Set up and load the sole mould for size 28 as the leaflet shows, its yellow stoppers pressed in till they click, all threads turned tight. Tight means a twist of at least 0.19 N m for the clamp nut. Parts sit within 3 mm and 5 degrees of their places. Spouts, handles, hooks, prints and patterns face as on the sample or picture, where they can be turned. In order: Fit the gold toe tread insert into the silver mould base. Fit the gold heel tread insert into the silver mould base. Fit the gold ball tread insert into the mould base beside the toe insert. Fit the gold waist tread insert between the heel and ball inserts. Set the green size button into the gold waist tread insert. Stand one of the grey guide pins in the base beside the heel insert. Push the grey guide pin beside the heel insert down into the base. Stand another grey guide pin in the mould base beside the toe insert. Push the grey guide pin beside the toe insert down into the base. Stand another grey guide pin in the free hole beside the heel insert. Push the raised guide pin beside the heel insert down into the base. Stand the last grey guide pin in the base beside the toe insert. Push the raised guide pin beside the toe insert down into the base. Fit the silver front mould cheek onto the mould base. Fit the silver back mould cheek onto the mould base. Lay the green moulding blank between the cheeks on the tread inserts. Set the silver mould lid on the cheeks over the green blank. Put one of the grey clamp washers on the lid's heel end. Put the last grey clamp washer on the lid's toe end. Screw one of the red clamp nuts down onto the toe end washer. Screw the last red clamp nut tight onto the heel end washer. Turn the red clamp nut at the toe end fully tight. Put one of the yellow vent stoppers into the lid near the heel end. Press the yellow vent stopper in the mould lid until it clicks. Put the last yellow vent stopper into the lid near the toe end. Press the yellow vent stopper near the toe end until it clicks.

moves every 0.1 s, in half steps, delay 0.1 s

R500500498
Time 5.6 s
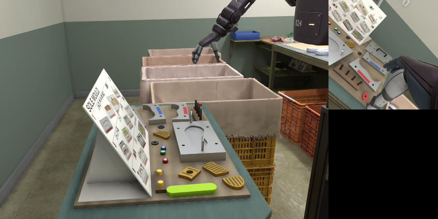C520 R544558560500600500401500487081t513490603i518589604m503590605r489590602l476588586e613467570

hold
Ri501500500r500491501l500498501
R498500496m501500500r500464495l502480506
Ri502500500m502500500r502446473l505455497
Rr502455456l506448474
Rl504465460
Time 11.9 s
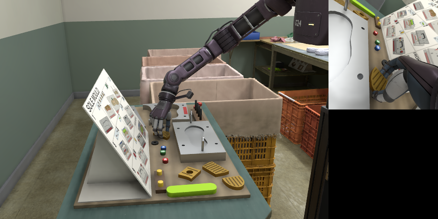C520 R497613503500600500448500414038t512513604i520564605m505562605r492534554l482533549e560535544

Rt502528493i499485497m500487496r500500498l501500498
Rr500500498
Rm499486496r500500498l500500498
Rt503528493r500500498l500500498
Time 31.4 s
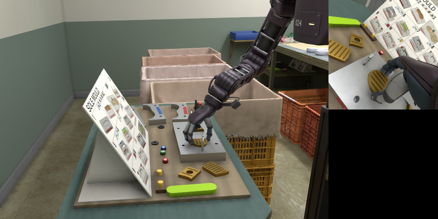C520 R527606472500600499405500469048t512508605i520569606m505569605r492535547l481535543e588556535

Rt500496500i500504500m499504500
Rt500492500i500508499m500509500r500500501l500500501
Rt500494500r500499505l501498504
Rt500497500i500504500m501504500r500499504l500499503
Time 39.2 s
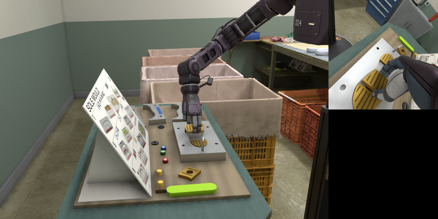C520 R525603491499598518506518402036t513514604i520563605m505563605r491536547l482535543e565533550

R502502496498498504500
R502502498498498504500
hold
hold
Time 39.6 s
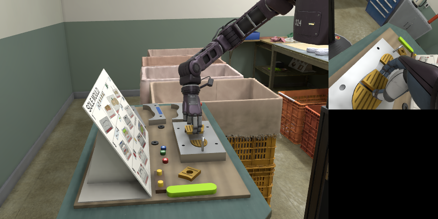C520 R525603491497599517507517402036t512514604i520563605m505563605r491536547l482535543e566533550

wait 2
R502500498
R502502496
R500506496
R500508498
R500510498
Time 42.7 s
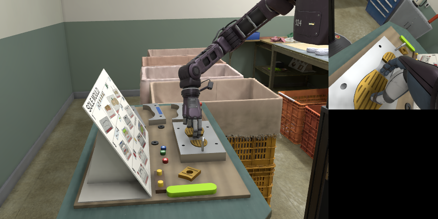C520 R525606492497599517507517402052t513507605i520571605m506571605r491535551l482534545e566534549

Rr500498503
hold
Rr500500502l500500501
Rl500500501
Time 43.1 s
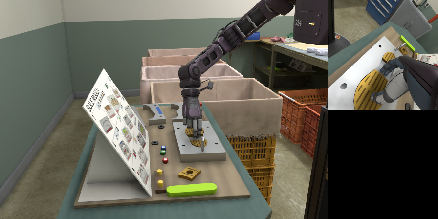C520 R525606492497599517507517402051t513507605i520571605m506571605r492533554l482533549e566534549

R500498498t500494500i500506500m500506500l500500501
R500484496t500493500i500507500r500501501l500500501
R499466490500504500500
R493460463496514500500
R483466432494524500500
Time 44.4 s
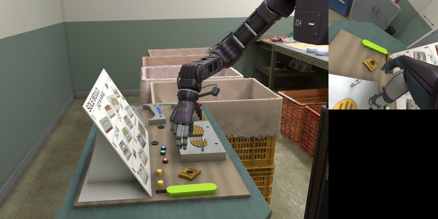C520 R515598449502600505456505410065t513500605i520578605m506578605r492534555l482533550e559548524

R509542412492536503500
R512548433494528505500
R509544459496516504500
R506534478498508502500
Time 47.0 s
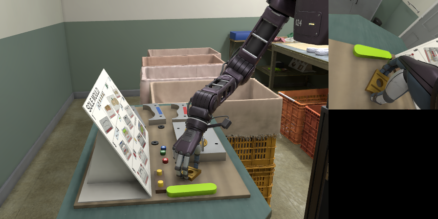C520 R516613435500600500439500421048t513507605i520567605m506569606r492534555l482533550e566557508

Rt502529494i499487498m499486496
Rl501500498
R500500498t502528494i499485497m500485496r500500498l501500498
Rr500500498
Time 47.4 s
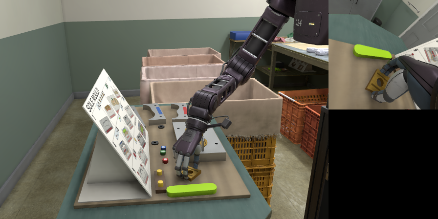C520 R516613435500600500439500421045t513510605i520566605m505568605r492534552l483533547e566557508

Rr500500498l500500498
Rr500500498l500500498
hold
R502492500r500500498l500500498
R500476500500498502500
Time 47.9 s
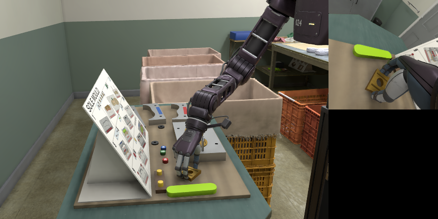C520 R516613435500600500439500421045t513510605i520566605m506568605r492533550l482533545e566557508

R500462504500490502500
R499460508500478500500
R499466514500468500500r500501499l500501499
R497472516500462500500
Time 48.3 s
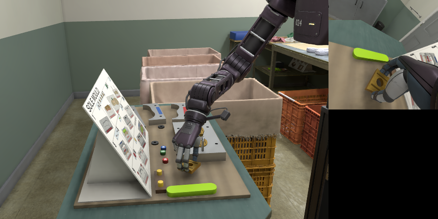C520 R516606436500600500448500414045t513510605i520566605m506568605r492534548l482533544e562554513

R497476518500460500500
R497478518500458500500
R499482518500460498500r499501499l500501500
R499482518500458498500
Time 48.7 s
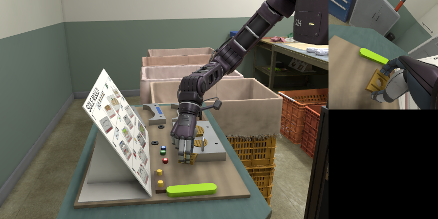C520 R515602440500600499473499404045t513510605i520566605m506568605r492534548l482534543e555548518

R498482520502460500500
R498482520502458500500
R500482520500460500500
R500484522500458500500
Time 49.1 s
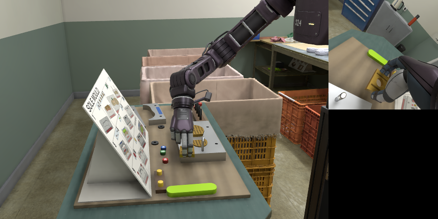C520 R515599444500600500500500400045t513510605i520566605m506568605r491535547l482535543e550543520

R500484524500458500500
R498482526500458500500
R500482528500460500500
R499482534502460500500
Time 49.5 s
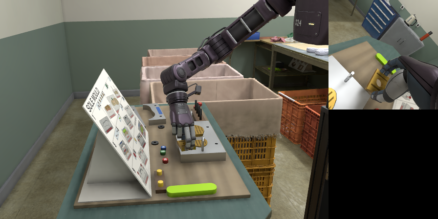C520 R514596449500600500527500404045t513510605i520566605m506568605r491535547l482535543e547539520

R503482536502460500500
R501482536500458500500e482476505
R501484534500458500500e478470502
R499484532502460500500e474464502
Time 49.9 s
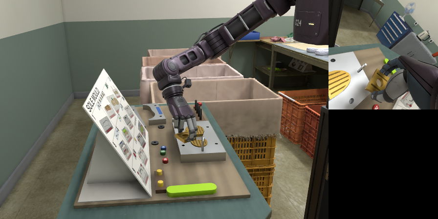C520 R514593457500600500552500415045t513510605i520566605m506568605r491535547l482535543e544535521

R502488530502460500500e474464500
R506492531500458498500e476468498
R509496531500458498500e480472496
R513500531502460500500e484474499
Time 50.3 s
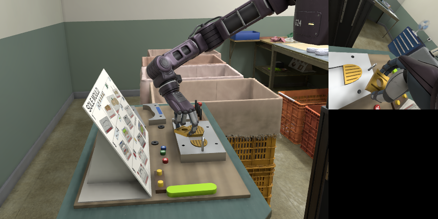C520 R515591463500600500574500432045t513510605i520566605m506568605r491535547l482535543e540529521

R516504529502460500500e486476499
R519508532500460500500e488480499
R521508532500458500500e488480499
R521510532500460500500e488476501
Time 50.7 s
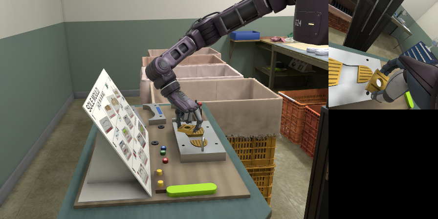C520 R518593469500600500589500454045t513510605i520566605m506568605r491535547l482535543e537524521

R521512532502460500500e486476499
R521512532502460500500e488476499
R521514532502458500500e490480497
R524518530500458500500e492486495
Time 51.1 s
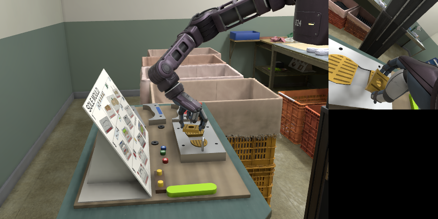C520 R522595475500600501598500480045t513510605i520566605m506568605r491535547l482535543e535520521

R524522528500462500500e493490493
R520526526500466500500e493492489
R514528519500474500500e493496485
R509528511500484500500e495502484
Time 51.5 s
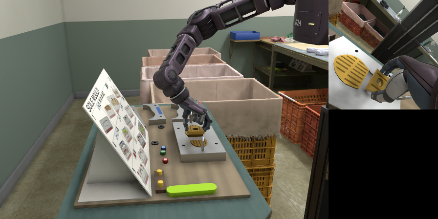C520 R526601481500600500600500503045t513510605i520566605m506568605r491535547l482535543e534519519

R504520502
R502510500
hold
hold
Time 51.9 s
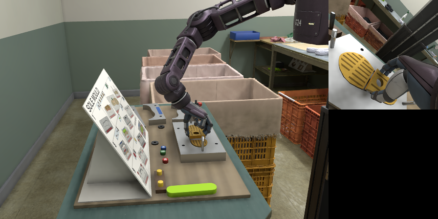C520 R526603481500600500600500506045t513510605i520566605m506568605r491535547l482535543e534519518

R504500498502500500500
R504504498e497496494
hold
hold
hold
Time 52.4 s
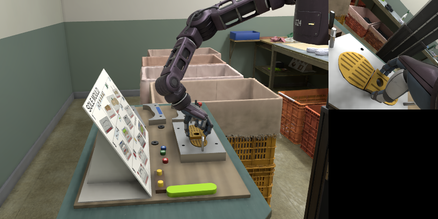C520 R526604481500600501600500506045t513510605i520566605m506568605r491535547l482535543e533519517

hold
hold
R504498500
hold
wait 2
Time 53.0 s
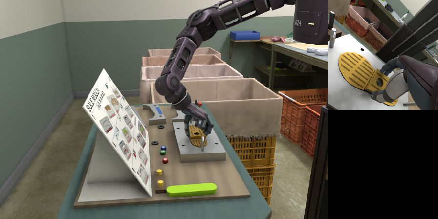C520 R526604482500600501600500506045t513510605i520566605m506568605r491535547l482535543e533519517

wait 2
R502500498e496494496
R502504498e495494492
R502506498e495494490
R502508498e498500494
R500506498e500502496
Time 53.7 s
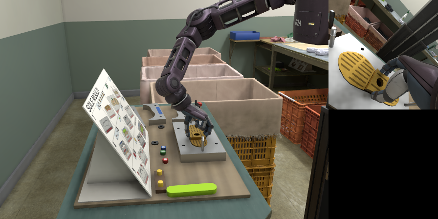C520 R526605482500600501600500506045t513510605i520566605m506568605r491535547l482535543e533518515

R502506498e500504498
R502498498e500500500
Rm499487498r500501500
hold
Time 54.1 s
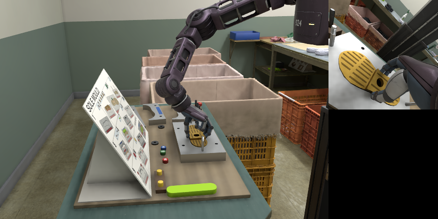C520 R526605481500600501600500506045t513509605i520565605m506567605r491535547l482535543e533518515

R502498498
hold
hold
Rt500515498i499493499m500493499
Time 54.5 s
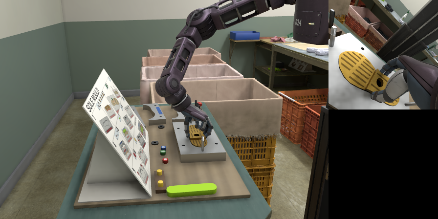C520 R526605481500600501600500506045t513509605i520566605m505568606r491536547l482535543e533518515

Rt500499500i500499500m500499500
Rt500498500i500502500m500502500
Rt500496500i500504500m500504500
Rt500493500i500510500m500509500r500500501l500500501
Rt500495500r500499504l500499503
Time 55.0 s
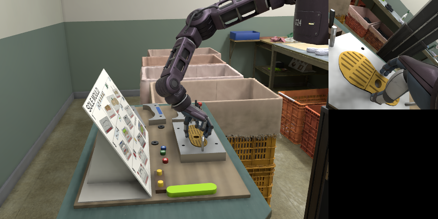C520 R526605481500600501600500506054t513504605i520570605m505572606r491536547l482535543e533518515

Rt500498500m500504500r500499503
Rr500499505l501499504
Rr500500503l500500503
Rr500501503
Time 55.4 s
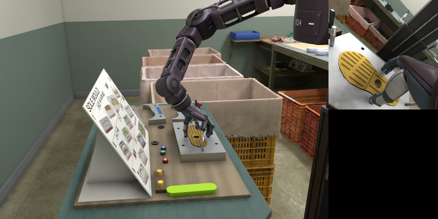C520 R526605481500600501600500506061t513502605i520576605m505576606r491535552l482533547e533518515

Rr500500502
R502500498l501500501
hold
R502498498t500505500i500494500m500494500r500499501l501499502
R500482498500502500500t500511500i500488500m500488500r500499501
R498468498500506500500i500488500m500488500e493472513
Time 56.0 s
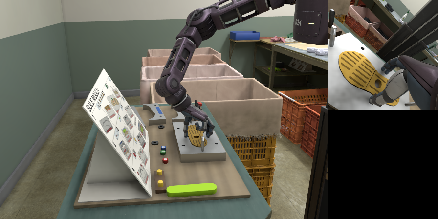C520 R526605481500600501600500506056t513504605i520573605m505573606r491534555l482533550e532518516

R494464496500516500500t500510499i500493500m500494499e491466513
R490474495500528500500t500503499i500495500m500495499e495474514
R487484493500538500500t500503500
R485494493500542500500t499500500i500499500m500499500
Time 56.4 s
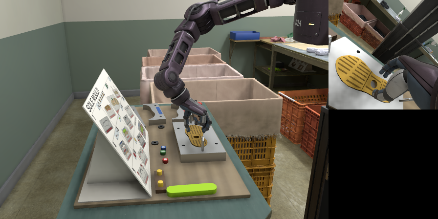C520 R525599481500600501600500493036t513515604i520563605m505563605r491534555l482533550e531513519

R485498491500542500500t500510499i499496499m500496499r500500499l500500499
R483500491500542500500t500503500i500499500m500499500r500500501l500500499
R483500489500544502500t501510498i499494499m500495499r500500499
R483500491500544502500t500498501i500501501m500501501r500500501l500500501
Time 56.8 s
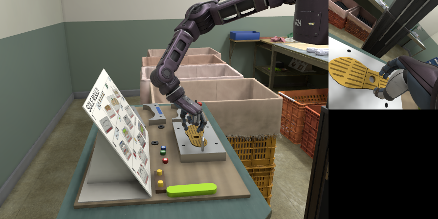C520 R521599479500600501594500465028t513520604i520560605m505560605r492534555l482533550e533514522

R481500490500544502500
R481500488500542500500
R479500486500542502500
R479500484500542502500t500499500
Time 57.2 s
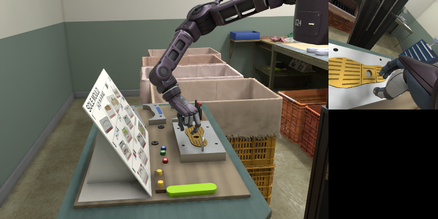C520 R517599478500600501580500440030t513518605i520561606m505561605r492534556l482533551e534515525

R477500484502542502500
R475500484502544502500
R473500482504544502500e498494502
R471500482504542504500e496492500
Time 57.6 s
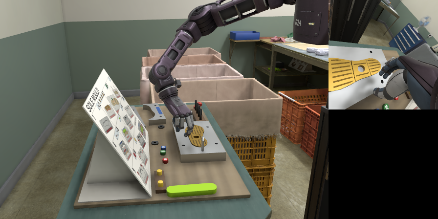C520 R512600475499600502560502420030t512518605i520561606m505561605r492534556l482533551e535515526

R470500479504542504500e494492496
R471502482506542504500
R471504482508542503500
R471504482508542503500
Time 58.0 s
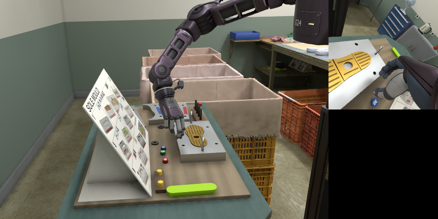C520 R506600472498600506535506406030t512518605i520561606m505561605r492534556l482533551e534514525

R471506484508542503500
R473508486510542503500
R475508486510542503500
R479506488510540501500
